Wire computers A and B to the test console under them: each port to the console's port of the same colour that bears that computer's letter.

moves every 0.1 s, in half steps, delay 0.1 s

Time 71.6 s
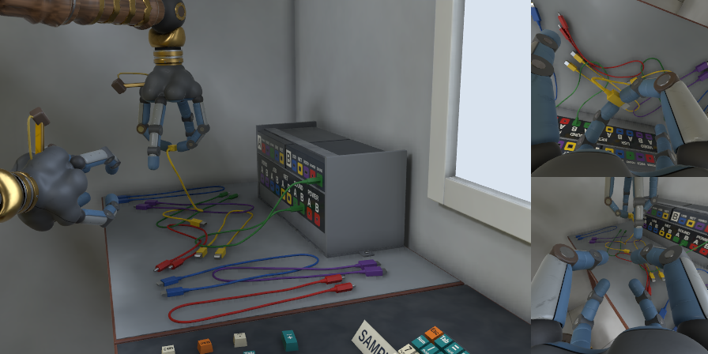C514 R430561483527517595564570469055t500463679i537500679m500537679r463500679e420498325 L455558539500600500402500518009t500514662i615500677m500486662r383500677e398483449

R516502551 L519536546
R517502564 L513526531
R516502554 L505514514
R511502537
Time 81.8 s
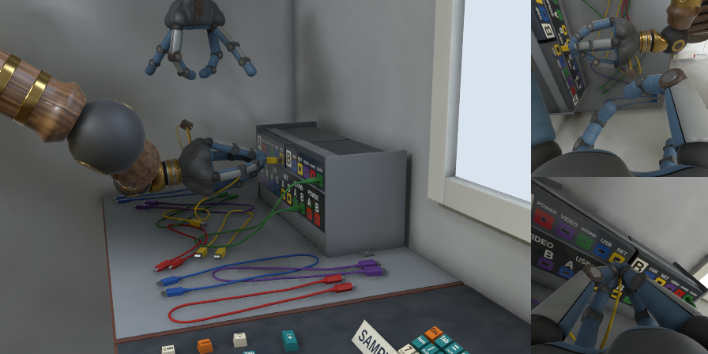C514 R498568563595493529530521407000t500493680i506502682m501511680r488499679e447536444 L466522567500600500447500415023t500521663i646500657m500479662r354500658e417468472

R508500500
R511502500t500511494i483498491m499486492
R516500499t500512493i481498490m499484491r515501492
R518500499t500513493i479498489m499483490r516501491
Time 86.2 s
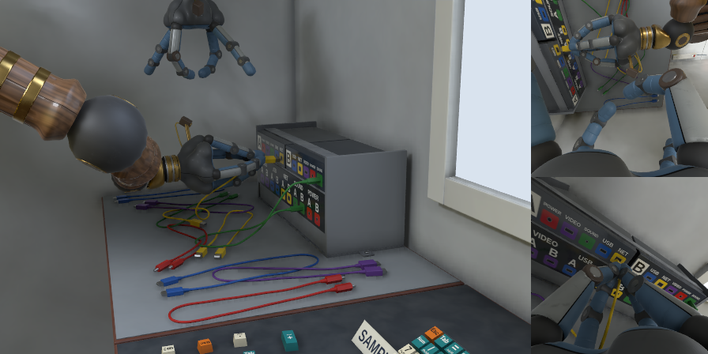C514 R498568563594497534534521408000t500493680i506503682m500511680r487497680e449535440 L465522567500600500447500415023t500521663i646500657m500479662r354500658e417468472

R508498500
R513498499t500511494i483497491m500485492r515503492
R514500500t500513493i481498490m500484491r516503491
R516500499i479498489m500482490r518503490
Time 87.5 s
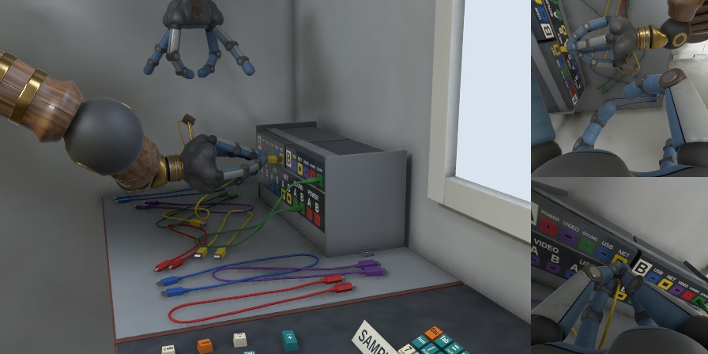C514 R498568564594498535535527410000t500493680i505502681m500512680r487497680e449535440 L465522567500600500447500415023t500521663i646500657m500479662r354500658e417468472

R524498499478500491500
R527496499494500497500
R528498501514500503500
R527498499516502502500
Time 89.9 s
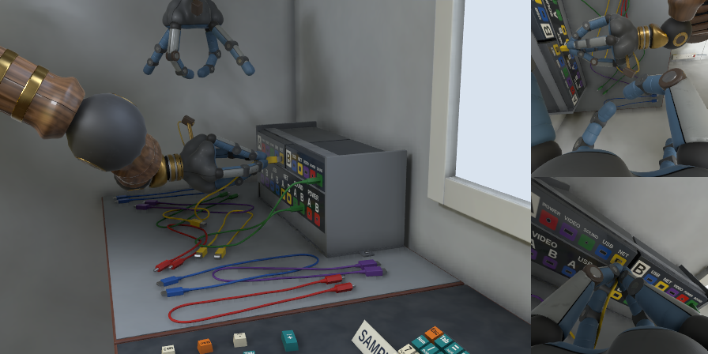C514 R498568564594498535535521409000t500495679i502508680m490513680r487493679e450534440 L465522567500600500447500415023t500521663i646500657m500479662r354500658e417468472

R504498493
R495498491
R489500494t500516490i477492485m513472482r526508483
R489498497t500514491i482491488m515475484r524509485
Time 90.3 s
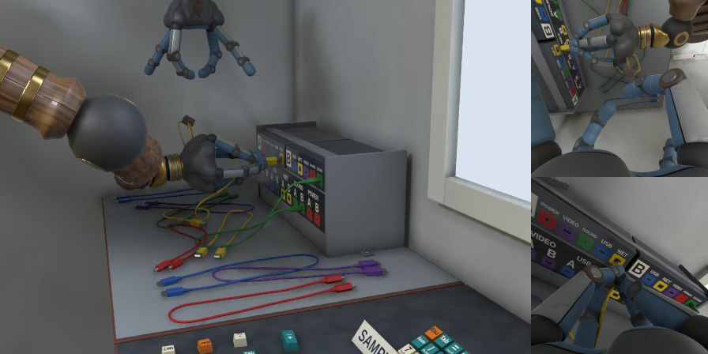C514 R499568563594498535534521408000t500498677i495509676m485511679r488491678e450534439 L465522567500600500447500415023t500521663i646500657m500479662r354500658e417468472

R492496500t500512492i484491490m516477486r522509486
R494496503t500514491i481491488m516474484r525509484
R500498503t500517489i478491485m517471481r528509481
R504498502t500519487i475491482m518469479r531509479
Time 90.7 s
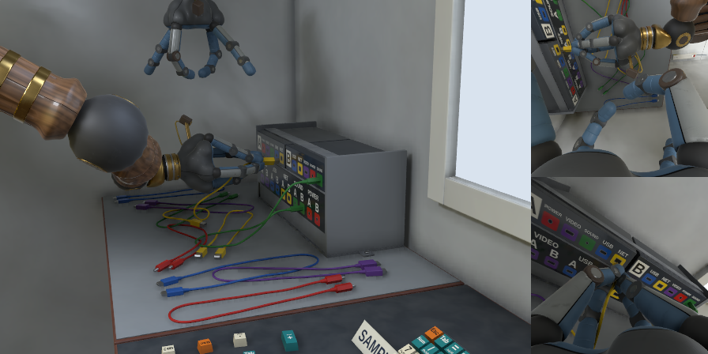C514 R497567564594498535535521408000t500497678i495509676m482511678r488491679e450534440 L465522567500600500447500415023t500521663i646500657m500479662r354500658e417468472

R506498500i476490483m519471481
R506500500t500514491i482490488m519480488r525509485
R507500502t500509494i489490493m519486493r519509489
R508500500i490490494m519487493r518509490
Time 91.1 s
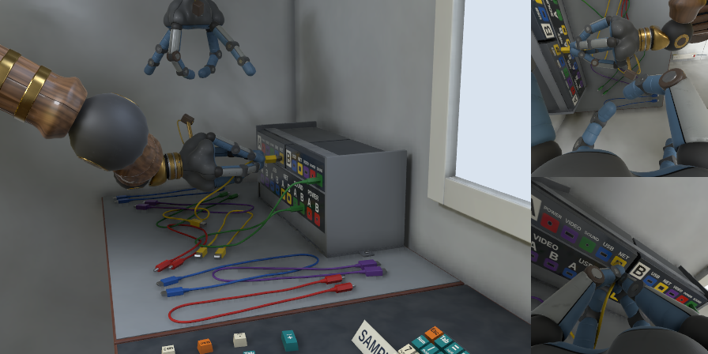C514 R498567565594498535535521408000t500498677i495510676m481505675r488491679e450534441 L465522567500600500447500415023t500521663i646500657m500479662r354500658e417468472

R513500499t500510494i488490493m519486493r519509489
R516500499t500511493i487490492m518486492r520510488
Rt500512492i486490491m518485491r521510487
Ri485490491m518485491
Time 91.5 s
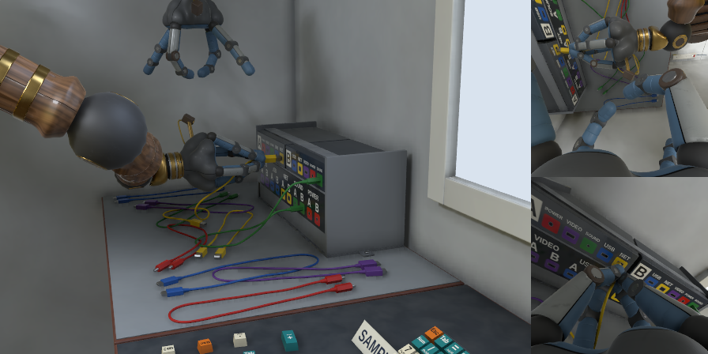C514 R498567565594498535535521409000t500498678i495510676m482505675r489490678e450534441 L465522567500600500447500415023t500521663i646500657m500479662r354500658e417468472

Rt500513492i484490490m518484491r521511487
Ri483490489m518483491r521511488
Rt500515491i481490488m518483490r522511487
R509500497t500516489i480490487m518482489r523512486
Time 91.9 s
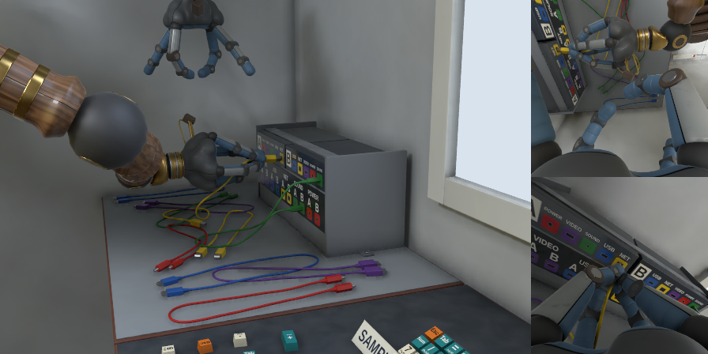C514 R499567565594498535535521409000t500497678i495510676m482503674r491488677e450534441 L465522567500600500447500415023t500521663i646500657m500479662r354500658e417468472

R500500494t500517488i479490486m518481488r523512485
R492500491t500518488i478490485m518480487r524512484
R489500491t500519487i477491484m518480486r525513484
R489498491t500513491i482489488m519486491r520515488
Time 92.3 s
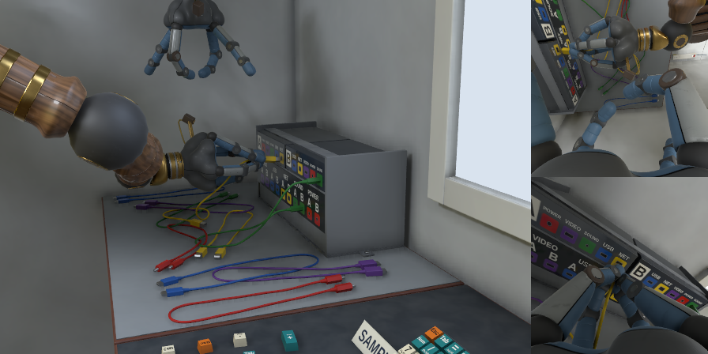C514 R498567565594498535535521408000t500499677i494511675m481500672r493485675e450534441 L465522567500600500447500415023t500521663i646500657m500479662r354500658e417468472

R496496493t500506496i492487496m519494498r511515495
R500494494t500505497i492486496
R503494494t500507496i488486494m519491496r514515493
R503496494t500509495i485486491m519489494r517515490
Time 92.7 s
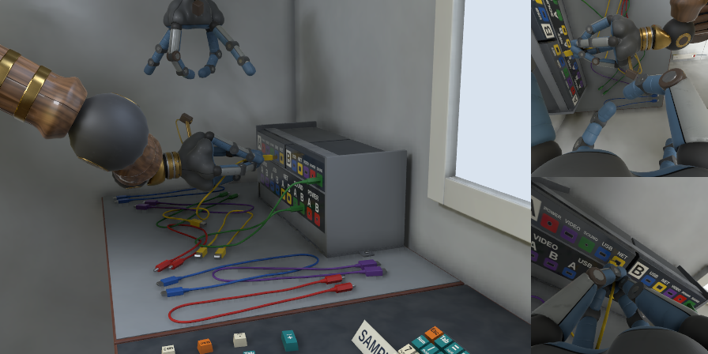C514 R497566564594498535535521408000t500502676i493514675m481499672r494485676e450534440 L465522567500600500447500415023t500521663i646500657m500479662r354500658e417468472

R504498496t500510494
R504498496t500510494m519488493
R506498497
R506500500t500510494
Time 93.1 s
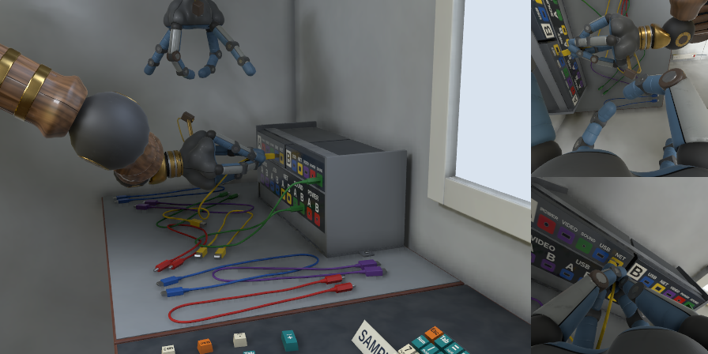C514 R499565563594498535534521408000t500502677i493515675m481499672r495485676e451533439 L465522567500600500447500415023t500521663i646500657m500479662r354500658e417468472

R507500502
R510500499t500511493i483485489m519486491r519515487
R513500499t500514491i480485486m519483489r522515485
R516500499t500515490i477485484m519481487r523515483
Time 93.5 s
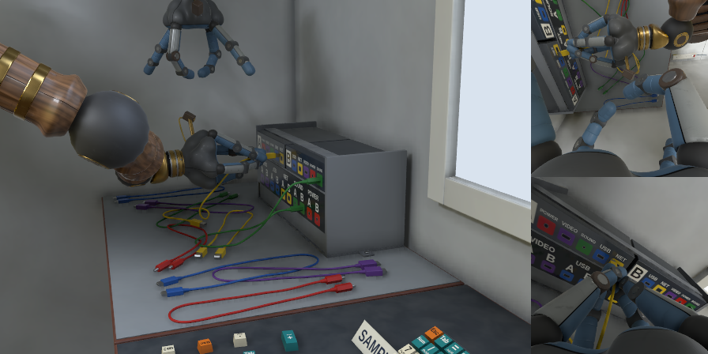C514 R499565564594498535535521409000t500503677i493515675m481499672r496485675e451533440 L465522567500600500447500415023t500521663i646500657m500479662r354500658e417468472

R516500499t500515490r523515484
hold
hold
hold
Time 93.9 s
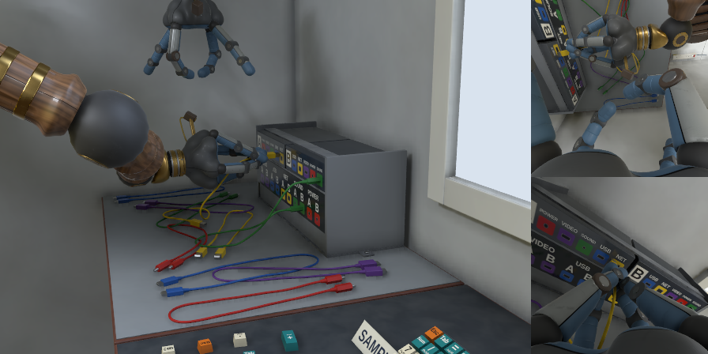C514 R500565564593498535535521409000t500505676i492517674m481497671r499485673e451533440 L465522567500600500447500415023t500521663i646500657m500479662r354500658e417468472

R502500493
R493500490
R490502493
R490502496t500508494i486483491m519489494r513515492
